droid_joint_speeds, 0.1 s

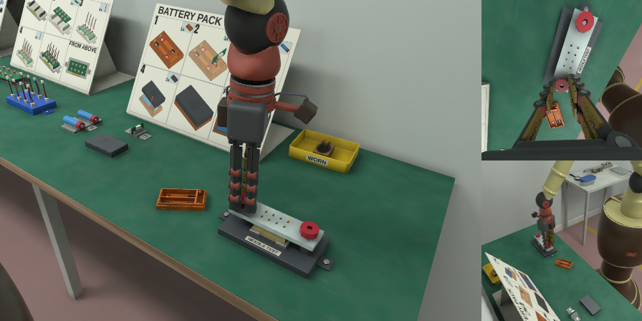R joints 68 16 38 94 0 31 -130, 228 -484 71, 0 0 -100, -88 47 0, 28. Torso joints 260. Base. Camera -232 -329 452, 80 -25 -55, -27 -96 4

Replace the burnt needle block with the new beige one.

[0.00, 0.00, 0.00, 0.00, 0.00, -0.01, 2.05, 0.82, 0.000, 0.000, 0.000, 0.00]
